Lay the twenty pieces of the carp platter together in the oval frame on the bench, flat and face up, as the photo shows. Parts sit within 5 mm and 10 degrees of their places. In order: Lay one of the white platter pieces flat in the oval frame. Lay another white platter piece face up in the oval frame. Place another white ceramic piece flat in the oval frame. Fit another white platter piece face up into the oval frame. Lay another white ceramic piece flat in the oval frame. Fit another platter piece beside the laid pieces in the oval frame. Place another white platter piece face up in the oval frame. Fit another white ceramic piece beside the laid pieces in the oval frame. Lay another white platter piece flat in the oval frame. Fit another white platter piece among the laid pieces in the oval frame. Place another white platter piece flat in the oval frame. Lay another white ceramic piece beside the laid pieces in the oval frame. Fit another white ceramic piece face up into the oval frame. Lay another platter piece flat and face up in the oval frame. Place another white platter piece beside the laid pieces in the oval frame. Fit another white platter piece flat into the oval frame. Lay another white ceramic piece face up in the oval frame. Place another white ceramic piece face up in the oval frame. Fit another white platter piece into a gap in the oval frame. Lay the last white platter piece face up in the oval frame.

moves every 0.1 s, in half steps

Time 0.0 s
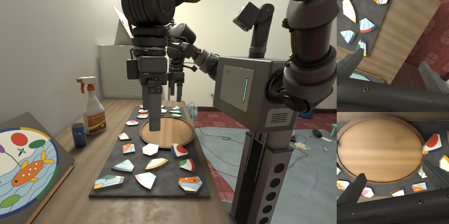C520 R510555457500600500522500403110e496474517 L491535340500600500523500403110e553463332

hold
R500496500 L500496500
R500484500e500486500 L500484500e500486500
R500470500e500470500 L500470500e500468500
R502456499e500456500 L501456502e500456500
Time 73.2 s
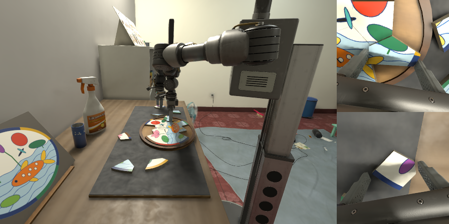C520 R486605573500600500471500596095e538502576 L506602505500600500496500600091e496507451

L500504500500502500507
hold
hold
hold
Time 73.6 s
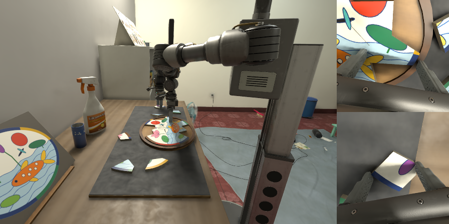C520 R486606573500600500471500596084e538502575 L506603505500600500497500600098e496508451

hold
R502496499500500500491
R502486499 L502492499
R501474497500502500500 L501482497
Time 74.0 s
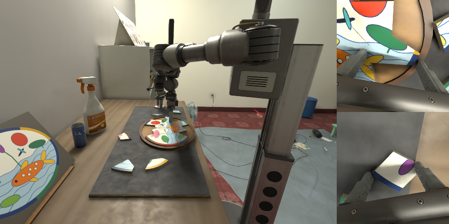C520 R486605573500600500471500596084e538502576 L506602505500600500497500600098e496507451

R498460489500508500500 L495472486
R498454475502520499500 L489468469500502500480
R493460447502540499500 L474472438500504500500
R493476418499560498500 L463484407500506500500
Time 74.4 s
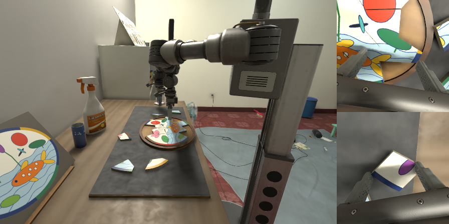C520 R486597568500600500485500599084e538497576 L504597499500600500498500600090e491503445

R488488397500574500500 L453494382500508500500
R486496386500584500500 L449498368500510500500e441484378
R486500384500588500500 L449500365500510500500e449486372
R487500385500588500500 L449500365500508500500e459484368
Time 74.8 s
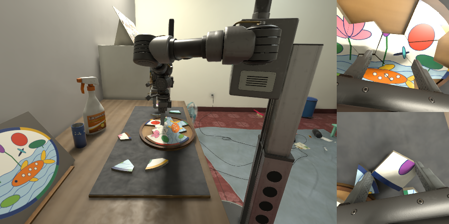C520 R483596546500600500540500592084e533501569 L494596474499600500505500600078e479501421

R487500385500588500500e462512437 L450500367499508498500
R487498385500588500500e458496427 L449498368499510498500
R486498384500588500500e463498424 L449500368500510500500
R486500384500588500500e463502417 L448500366500510500500
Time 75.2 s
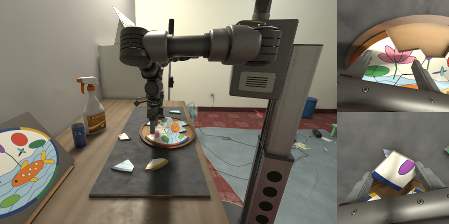C520 R480596523500600500586500552084e525502555 L483596447500600501511499599078e474498394

R486500384498590501500e467502416 L449500365498510501500
R487498388500588500500e474500412 L450498367498510501500
R488498387500588500500e476500405 L450500367500510500500
R487500385500588500500e478508396 L449500368499508498500
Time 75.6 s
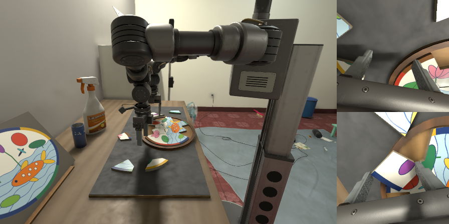C520 R477596500500600500600500492084e519503536 L473596420499600500518500598078e477495367

R488504387500586500500e485508396 L451506371499508498500
R490508396498580501500e491512402 L454510379498508501500
R491512419498564501500e495516419 L462514405500508500500
R494514446500546500500 L475516435
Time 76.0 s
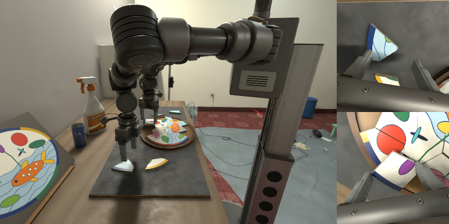C520 R474597479500600500581500441084e517505516 L463598395500600500524500597078e484494349

R498514472500526500500 L487514467498502501500
R496506491 L493506490
R498504501 L500506500
L501502502
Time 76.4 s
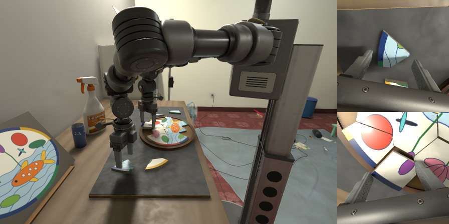C520 R474599475500600500574500432084e517508511 L462600391500600500524500597078e485496347

hold
hold
R501504502 L500504500
R501508502 L499510503
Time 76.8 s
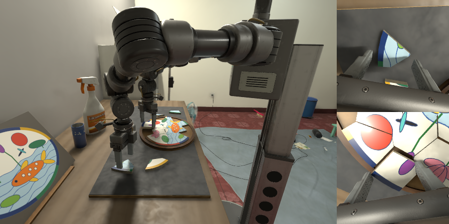C520 R474600475500600500574500433084e517508512 L462600391500600500524500597078e485496347

R501510502 L501514504
R503508501 L499514503
R507508503 L498518501
R509506503 L500520500
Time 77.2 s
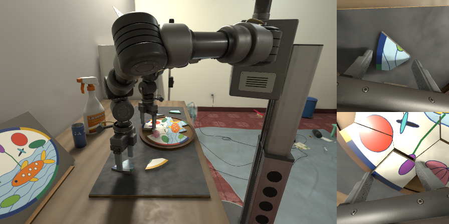C520 R475602475500600500574500433084e517509512 L461603391500600500524500597078e485498348

R508506502 L501516502
R503506501500502500510 L501510502500500500484
R501504502500500500507
R500500500500500500500
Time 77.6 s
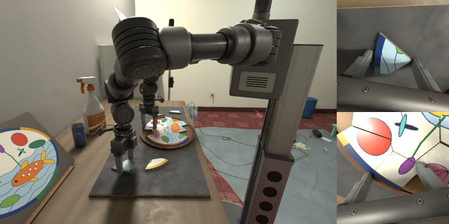C520 R476603475500600500574500432093e517510513 L461606392500600500525500597076e485500349

hold
R500500500
hold
R501498502 L500496500500500500491
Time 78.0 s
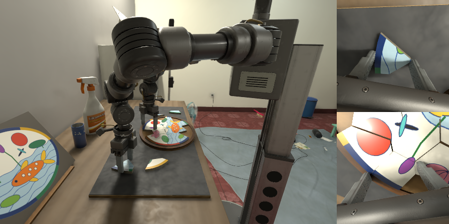C520 R475603475500600500574500432091e517510513 L461606392500600500524500597067e485500349

R501492502 L500488500
R501482502500498500500 L503474501
R503474508500492500500 L511460509500494500500
R504468517500480500484 L523452523500486500500
